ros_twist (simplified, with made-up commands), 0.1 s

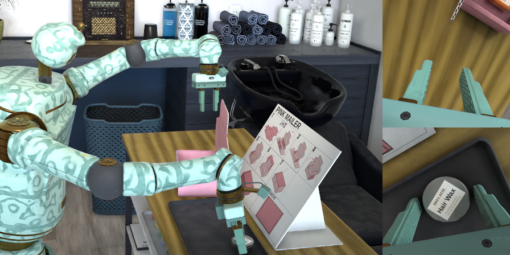R 685 -328 21, 26 -1 -97, -3 -100 1, 71. L 613 289 189, 4 -13 -99, -95 -33 1, 38. Base. Camera 525 -1578 741, 1 95 -32, 100 0 4

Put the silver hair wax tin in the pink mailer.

right_twist: {linear: {x: 0.005, y: 0.001, z: 0.003}, angular: {x: 0.00, y: 0.00, z: 0.00}}
right_gripper: {position: 0.068}
left_twist: {linear: {x: 0.000, y: 0.000, z: 0.000}, angular: {x: 0.00, y: 0.00, z: 0.00}}
left_gripper: {position: 0.038}
cmd_vel: {linear: {x: 0.000, y: 0.000}, angular: {z: 0.00}}
